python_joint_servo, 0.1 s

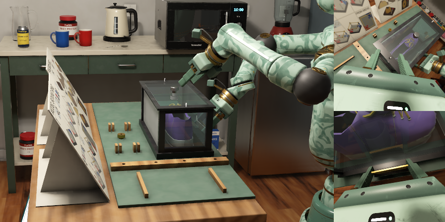R joints 98 -7 -110 88 -155 64 64, 512 178 55, 55 40 -73, 59 -81 0, 89. L joints 102 94 -73 124 -113 73 -2, 483 394 270, 68 -19 -71, -27 -96 0, 50. Torso joints 270. Base. Camera -96 1871 647, 39 -88 -29, -91 -41 3
right.servo_j([1.713, -0.119, -1.919, 1.530, -2.704, 1.125, 1.114])
right.gripper.move(0.089)
left.servo_j([1.785, 1.640, -1.277, 2.172, -1.969, 1.282, -0.042])
left.gripper.move(0.050)
torso.move(0.270)
base.move(0.000, 0.000, 0.000)

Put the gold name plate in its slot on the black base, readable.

right.servo_j([1.706, -0.118, -1.918, 1.519, -2.694, 1.116, 1.107])
right.gripper.move(0.079)
